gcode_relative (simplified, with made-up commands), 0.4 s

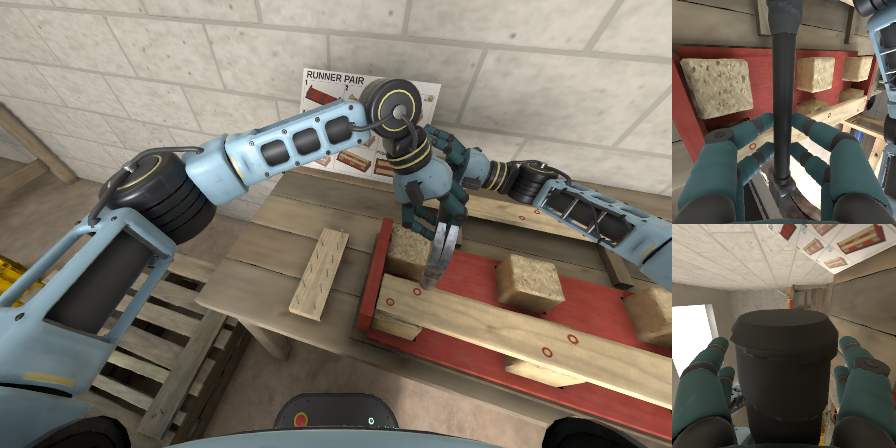R 587 -192 182, 35 94 -1, -1 0 -100, 112, tips 19 -66 131, 19 66 131, -19 66 131, -19 -66 131. L 398 -185 186, -21 -53 -82, -29 -77 57, 13, tips 19 13 130, 19 -16 131, -19 -17 131, -19 13 131. Base. Head 0 50. Camera 131 -3 514, 63 0 -77, 0 -100 0

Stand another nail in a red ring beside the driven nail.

T1 G91 G1 X0.0 Y0.0 Z0.0 A0.0 B0.0 C0.0 S66.4
T1 M100 (thumb) 0.0 42.2 9.1
T1 M100 (index) 0.0 -22.1 8.1
T1 M100 (middle) 0.0 -21.4 7.1
T1 M100 (ring) 0.0 20.2 7.1
T2 G91 G1 X0.0 Y0.0 Z0.0 A0.0 B0.0 C0.0 S0.0
T2 M100 (thumb) 0.0 0.9 1.2
